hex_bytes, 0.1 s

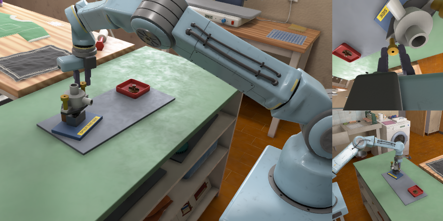R -206 450 878, 0 100 0, -79 0 -62, 22. Base. Camera 586, 4 52 85, 100 -9 0

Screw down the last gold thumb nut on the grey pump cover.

8068018008018018DEC6B800800800
